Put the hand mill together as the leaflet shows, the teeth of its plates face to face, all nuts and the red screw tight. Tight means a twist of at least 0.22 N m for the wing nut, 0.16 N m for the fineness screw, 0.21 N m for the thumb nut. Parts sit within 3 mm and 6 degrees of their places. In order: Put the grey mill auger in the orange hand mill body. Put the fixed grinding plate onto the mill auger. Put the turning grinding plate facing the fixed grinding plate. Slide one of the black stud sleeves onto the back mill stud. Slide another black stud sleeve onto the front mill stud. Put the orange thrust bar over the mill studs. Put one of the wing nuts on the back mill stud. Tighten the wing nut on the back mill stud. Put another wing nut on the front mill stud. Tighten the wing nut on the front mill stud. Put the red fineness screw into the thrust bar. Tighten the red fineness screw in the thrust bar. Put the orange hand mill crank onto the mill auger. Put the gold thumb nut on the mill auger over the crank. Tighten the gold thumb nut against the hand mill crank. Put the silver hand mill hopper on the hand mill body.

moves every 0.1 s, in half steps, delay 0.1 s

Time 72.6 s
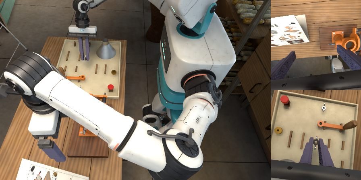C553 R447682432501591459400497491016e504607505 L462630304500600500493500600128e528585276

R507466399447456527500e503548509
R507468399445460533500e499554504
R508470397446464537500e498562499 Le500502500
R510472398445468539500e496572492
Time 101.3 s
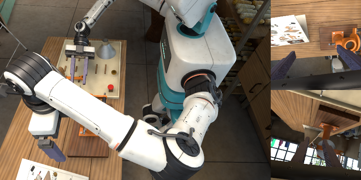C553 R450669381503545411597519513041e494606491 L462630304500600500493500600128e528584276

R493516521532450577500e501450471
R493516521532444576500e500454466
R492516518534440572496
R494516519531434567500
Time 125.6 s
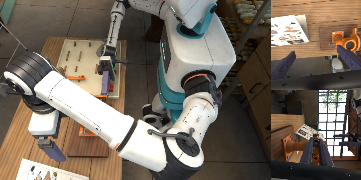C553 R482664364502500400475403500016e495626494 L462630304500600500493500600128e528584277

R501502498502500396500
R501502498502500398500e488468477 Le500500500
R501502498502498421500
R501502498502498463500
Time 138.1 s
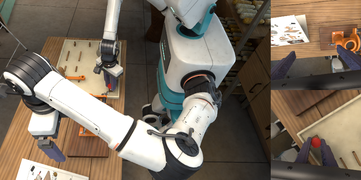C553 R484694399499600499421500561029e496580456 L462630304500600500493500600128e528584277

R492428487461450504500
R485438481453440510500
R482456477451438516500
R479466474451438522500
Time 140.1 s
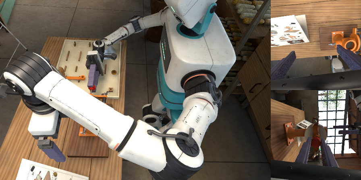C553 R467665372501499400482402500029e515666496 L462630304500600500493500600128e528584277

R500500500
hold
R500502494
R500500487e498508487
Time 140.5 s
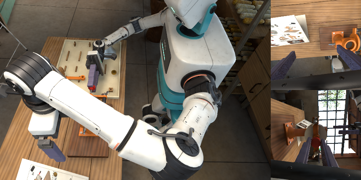C553 R467665372501500400482402500029e515666496 L462630304500600500493500600128e528584277

R500500485e499512483
R502500486e500510485
R500500485
R500500485
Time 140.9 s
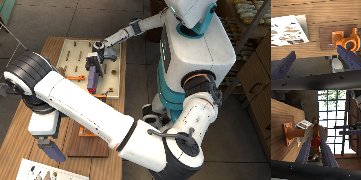C553 R467665369501500400482402500029e515668493 L462630304500600500493500600128e528584277

R500500485
R500500487
hold
hold
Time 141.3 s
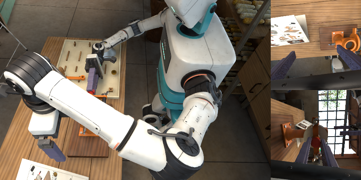C553 R467664366501500400482402500029e514668491 L462630304500600500493500600128e528584277

hold
R501500496501500456500
R501500498502500410500
R501500498501500391500
R501500498501500391500e479466512
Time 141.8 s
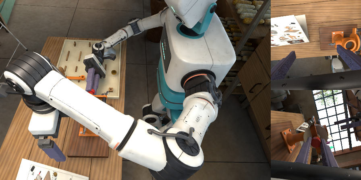C553 R467664366501500400451413499029e513666492 L462630304500600500493500600128e528584277

R501500496501500391500
R501500496503500392500
R501500496503500392500
R501500496501500391500
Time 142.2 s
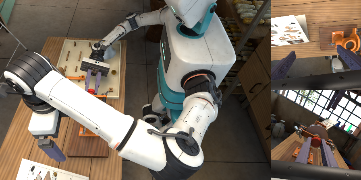C553 R467665366502501400403477498029e509659495 L462630304500600500493500600128e528584277

R501500496501500391500
R501500496503500394500e480464504
R501500496503500394500
R501500498503500392500
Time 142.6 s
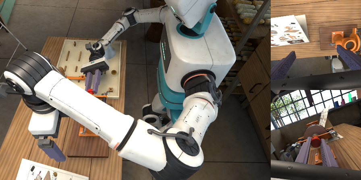C553 R467665366502500400417555498029e505652496 L462630304500600500493500600128e528584277

R501500496503500392500
R501500496501500391500
R501500496501500391500e482464496
R501500496503500394500
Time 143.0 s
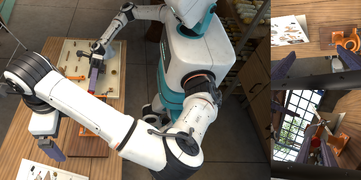C553 R467664366502500400484599499029e502646497 L462630304500600500493500600128e528584277

R501500496503500394500
R501500496503500392500
R501500496501498391500
R501500496501500393500
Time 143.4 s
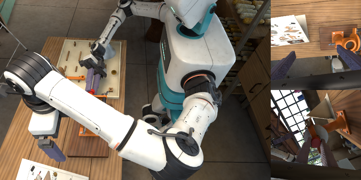C553 R467664366502500400561579501029e499638496 L462630304500600500493500600128e528584277

R501500496503500394500
R501500498503500392500e484464484
R501500498503500392500
R501500496503500394500
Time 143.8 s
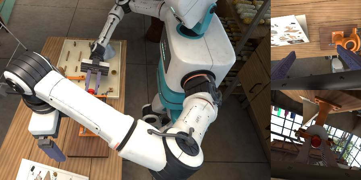C553 R467664366502500400600509502029e496631494 L462630304500600500493500600128e528584277

R501500496501500393500e485464481
R501500496501500391500
R501500496503498392500
R501500496503498394500
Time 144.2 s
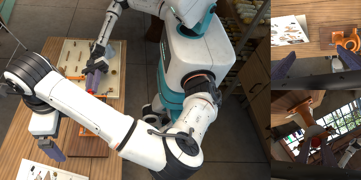C553 R467664366501499400574433501029e493624490 L462630304500600500493500600128e528584277

R501500496503500394500e494484487
R501500496501500391500e497494495
R501500496501500391500e497498495
R501500496501500393500
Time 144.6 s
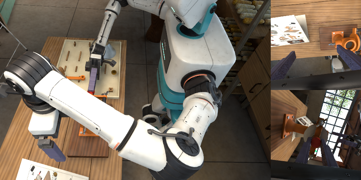C553 R467664366501500400502400500029e492620488 L462630304500600500493500600128e528584277

R501500496501500393500
R501500496501498399500
R501500498501500437500
R501500498500500479500
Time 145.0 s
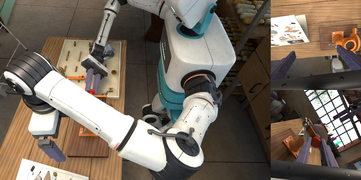C553 R467665366502500400430429499029e491616485 L462630304500600500493500600128e528584277

hold
hold
R501500498500500500514
R501500498500500500511
hold
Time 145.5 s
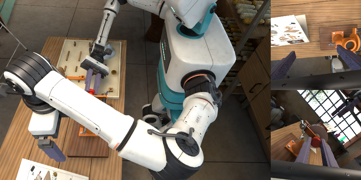C553 R467665366502500400423436499029e491615485 L462630304500600500493500600128e528584277

hold
hold
hold
R500500500500500506500
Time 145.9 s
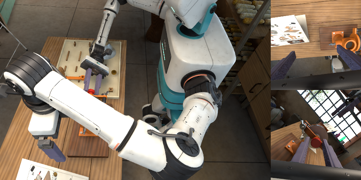C553 R467665366502500400423436499040e491616485 L462630304500600500493500600128e528584277

R500500500499500544500e500506500
R499500502498500584500
R499500502497500602500e510534526 Le501502498
R501500503498500604500e515546532 Le499498497
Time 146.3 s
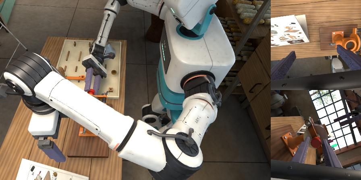C553 R467664366502500400457410499040e491617486 L462630304500600500493500600128e528585277

R499500502498500604500
R499500502498500604500
R500502500498500604500
R500500500498500604500
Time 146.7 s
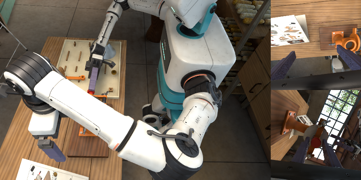C553 R467665366502500400535406501040e494626492 L462630304500600500493500600128e528585277

R497500501498500604500
R500500500498500604500
R500500500498502604500
R500498500498500604500e510524507
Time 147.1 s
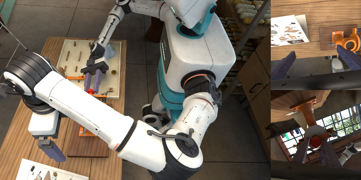C553 R467665366502500400592460502040e497633494 L462630304500600500493500600128e528585277

R500500500498500602500
R500500500497500602500
R502500501496500604500
R500500500498500604500
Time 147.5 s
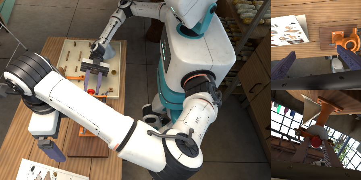C553 R467664366502500400593537502040e499640496 L462630304500600500493500600128e528585277

R500500500498500604500
R500500500498500604500
R500500500496500604500
R500500500496500604500e513528500
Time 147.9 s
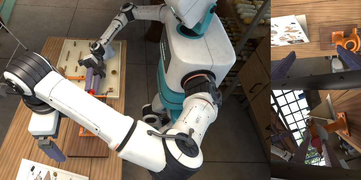C553 R467664366503500400537593501040e502647497 L462630304500600500493500600128e528585277

R500500500497500602500
R500500500498500602500
R501500498498500604500
R501500498496500604500
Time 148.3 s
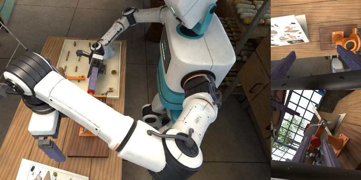C553 R467665366503501400460592500040e505653496 L462630304500600500493500600128e528585277

R500500500496500604500
R499500502498500604500
R500500500498500604500e515526492
R503500499497500602500
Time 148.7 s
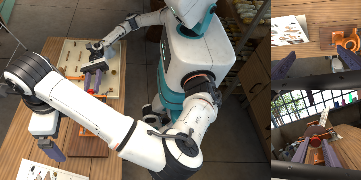C553 R467665366502501400406535498040e509661495 L462630304500600500493500600128e528585277

R500500500497500602500
R500500500498500604500
R500500500498500604500
R500500500498500604500e515524486
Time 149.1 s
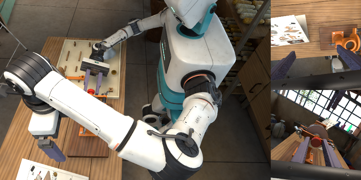C553 R467665366502500400409458498040e513667492 L462630304500600500493500600128e528585277

R500500500498500604500
R500500500497500600500
R501500498497500581500
R500500500499500556500
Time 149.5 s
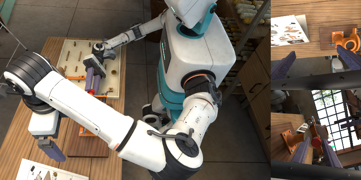C553 R467665366502500400464407500040e517673488 L462630304500600500493500600128e528585277

R500500500501500530500
hold
hold
R500500500500500500461
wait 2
